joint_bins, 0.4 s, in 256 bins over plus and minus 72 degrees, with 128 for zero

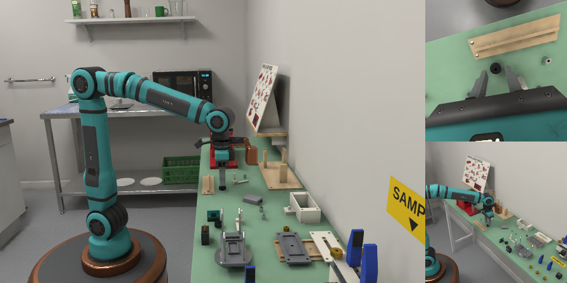R joints 11 -4 112 0 72 -20, 589 -99 38, 0 0 -100, -17 99 0, 38. Camera 761 -1204 490, -17 95 -26, 98 17 -3

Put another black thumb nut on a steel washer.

128 128 129 128 126 128 87
